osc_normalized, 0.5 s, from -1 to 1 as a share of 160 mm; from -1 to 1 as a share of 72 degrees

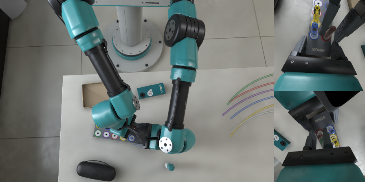R 796 55 58, 19 43 -88, 93 -36 3, 23. L 819 86 23, -9 -79 -61, -99 12 -1, 70. Camera 853 83 913, -24 -2 -97, -3 100 -1

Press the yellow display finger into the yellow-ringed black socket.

[0.023, -0.036, 0.157, -0.004, 0.003, 0.000, 0.52, 0.000, 0.001, 0.000, 0.000, 0.000, 0.000, -0.17]
